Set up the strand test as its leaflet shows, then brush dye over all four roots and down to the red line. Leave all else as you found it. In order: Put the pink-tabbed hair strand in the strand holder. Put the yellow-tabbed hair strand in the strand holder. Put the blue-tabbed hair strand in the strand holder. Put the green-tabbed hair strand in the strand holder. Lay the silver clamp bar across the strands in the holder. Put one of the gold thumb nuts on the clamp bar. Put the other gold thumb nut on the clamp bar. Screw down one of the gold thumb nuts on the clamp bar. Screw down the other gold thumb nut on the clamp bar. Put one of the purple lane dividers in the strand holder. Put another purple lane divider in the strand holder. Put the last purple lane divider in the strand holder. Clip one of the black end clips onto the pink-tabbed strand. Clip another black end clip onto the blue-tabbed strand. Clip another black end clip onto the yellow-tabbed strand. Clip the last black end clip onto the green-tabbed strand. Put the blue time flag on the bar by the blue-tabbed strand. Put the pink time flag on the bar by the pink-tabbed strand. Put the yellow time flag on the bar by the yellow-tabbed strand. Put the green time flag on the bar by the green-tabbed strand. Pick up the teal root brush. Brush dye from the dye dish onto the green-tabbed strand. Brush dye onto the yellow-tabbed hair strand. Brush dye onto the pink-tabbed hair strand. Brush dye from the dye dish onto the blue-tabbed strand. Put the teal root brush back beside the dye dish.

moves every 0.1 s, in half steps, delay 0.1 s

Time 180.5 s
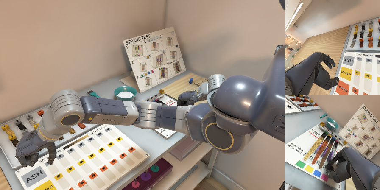C534 R554665458498600503433497574011t515528624i515565625m506543574r490540566l479539560e642650454 L431634358501600500600499498036t516479624i524428626m506428625r490460566l478461560e509619395

hold
hold
Rt499504500i500496500
R502502500t499505500i500494500
hold
Rt500504500i501494500
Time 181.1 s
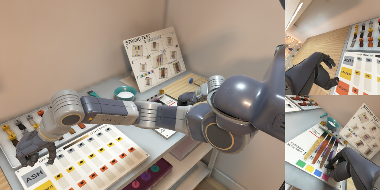C534 R554666458498600503433497574005t515532624i515561626m506543574r490540566l479539560e642650454 L431634358501600500600499498036t516479624i524428626m506428625r490460566l478461560e509619395

Rt501504500i501494500
Rt500504500i500499500
R502498500t501505498i501493497l500500499
R502496498t501511496i502487495m500500497r500500497l500500498
Rt502517494i503482493l501500497
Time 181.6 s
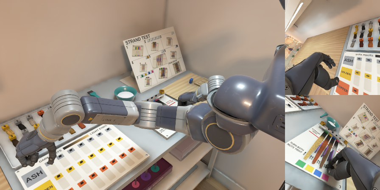C534 R554666458498600503433497574002t515534624i516559626m506543573r490540565l479539559e642650454 L431634358501600500600499498036t516479624i524428626m506428625r490460566l478461560e509619395

R502494498m500500497r500500497
R502492498m500500497r500500497l501501497
Ri503483493m500500497r500500497
Rm500500497r500500497l500500498
Rm500500497r500500497l500500498
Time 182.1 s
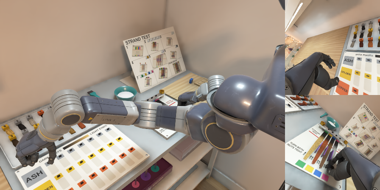C534 R554665458498600503433497574001t515534624i516558625m507544568r491540560l479539555e642650454 L431634358501600500600499498036t516479624i524428626m506428625r490460566l478461560e509619396

Rt501513496i502487496
R502496498t501504499i501496499m500500501r500500501l500501500
R502500498t500499500i500501500l500500501
Rt500498500i500502500
Rt500497500i499503500
R502498500t500496500i499504500
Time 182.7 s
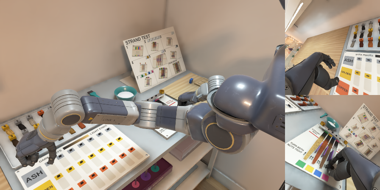C534 R554665458498600503433496574005t515532624i516560626m507544568r491540560l479539555e642650454 L431633358501600500600499498036t516479624i524428626m506428625r490460566l478461560e509619395

R504492500500502500500t500492500i499509500m500500502r500500502l500500502
R508478504500508500500l500500503
R514466509500518500500m500500502
R525464517500532500500m500500502r500500502l500500502
R537470526498546500500m500500502l500500502
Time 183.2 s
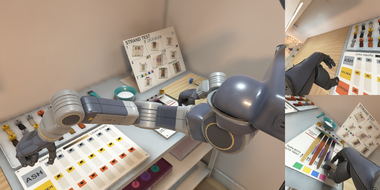C534 R556660460498600503441496580017t515524624i515569626m507544571r491540562l479539557e637651454 L431634358501600500600499498036t516479624i524428626m506428625r490460566l478461560e509619395

R544482534498558502500m499500502r499500502e478506495
R544494536500562502500m499500502r499500502e481508487
R535498528500550500500e475526443
R527500519500534500500r500501501e470536413
R523502513500528500500m500500501r500501501e470530417
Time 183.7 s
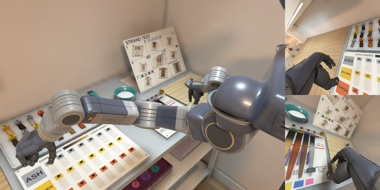C534 R566656468498600502486497599018t515524624i515570626m506543573r490539565l478539559e631656442 L431633358501600500600499498036t516479624i524428626m506428625r490460566l478461560e509619395

R521500515500528500500e471518433
R523500517502526500500e473510445
R523500515502524500500e476508453
R521500513500524500500e474504463
R519500513500524500500e475500469
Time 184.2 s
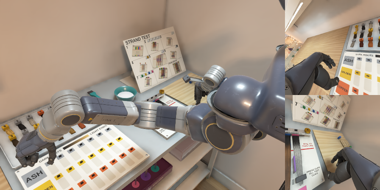C534 R572656472498600503511497599018t515524624i515570626m506543574r490540566l478539559e624659427 L431634358501600500600499498036t516479624i524428626m506428625r490460566l478461560e509619396

R519500513500524500500e477500473
R519500513500524500500e475500475
R523498517500528502500e469498473
R527498521502534502500e465496472
R527500521500536500500e461494476
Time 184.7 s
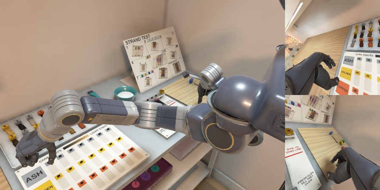C534 R577656477498600503536498593018t515524624i515570626m506543574r490540566l478539559e616659419 L431634358501600500600499498036t516479624i524428626m506428625r490460566l478461560e509619395

R531500523500540500500e457490480
R539500528500552502500e445486482
R548500534500562502500e433482489
R550500536502564502500e430476499
R550498538502566500500e424468503
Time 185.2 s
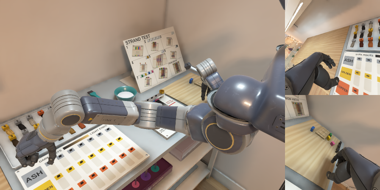C534 R587657485499600504576499565018t515524624i515570626m506543574r490540566l478539559e600655415 L431634358501600500600499498036t516479624i524428626m506428625r490460566l478461560e509619395

R550498538502566500500e412456508
R548500538502564502500e407444514
R550500538502564502500e407434528
R550498538502564500500e414426544
R550498538502564500500e423418560
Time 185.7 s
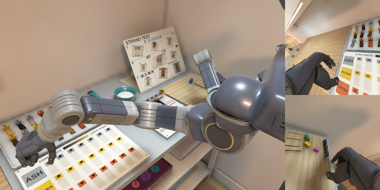C534 R600657496500600505600499508018t515524624i515570626m506543574r490540566l478539559e575638422 L431634358501600500600499498036t516479624i524428626m506428625r490460566l478461560e509619395

R550500538502566500500e437414575
R548500538502566500500e454412586
R548500536504562500500e472412591
R546504534504558500500e492422590
R537508528502550500500e508440582
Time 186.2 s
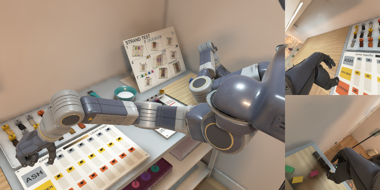C534 R613657506503600505586500448018t515524624i515570626m506543574r490540566l478539559e564614446 L431634358501600500600499498036t516479624i524428626m506428625r490460566l478461560e509619395

R527516519502534500500e515472557
R516518509502520500500e513494531
R508510504
R502502500500502500500
hold
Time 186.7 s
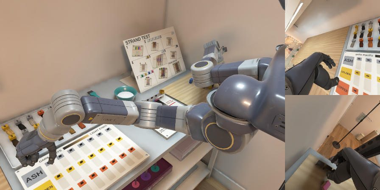C534 R618660510505600505571500430018t515524624i515570626m506543574r490540566l478539559e567610454 L431633358501600500600499498036t516479624i524428626m506428625r490460566l478461560e509619395

hold
R502514498500498500500t500505500i500493500
R502526496
R502524496t500505500i500492499
R500514498t500505500i501492499
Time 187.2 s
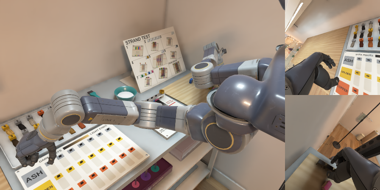C534 R619664510505600505571500430011t515528624i515564626m506543574r490540566l478539559e568613453 L431634358501600500600499498036t516479624i524428626m506428625r490460566l478461560e509619395

Rt500504500i501493500
Rt500504500
Ri500497500
Rt501506498i501494497m500500499r500500499
Rt501513496i502488495m500500497r500500497l501500498
